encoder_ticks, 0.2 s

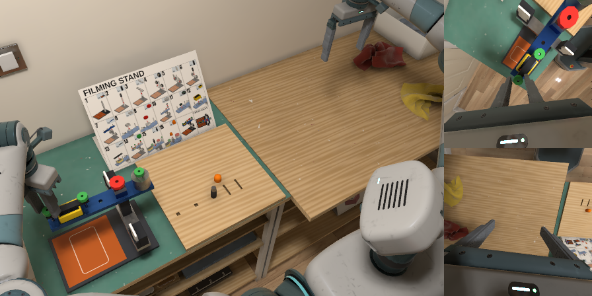R joints 123 40 -108 64 -70 104 -158, 683 -398 348, 0 0 -100, 0 100 0, 128. L joints 135 66 -125 84 106 -98 152, 558 569 261, 0 0 -100, -67 -74 0, 35. Torso joints 621. Camera -92 431 1123, 57 -30 -76, -44 -90 2
3443,2508,824,2776,1253,3236,254,128,3585,2797,621,3008,3258,930,3781,35,621

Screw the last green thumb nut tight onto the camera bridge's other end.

3442,2508,824,2777,1253,3236,255,128,3587,2798,618,3009,3259,931,3823,35,621
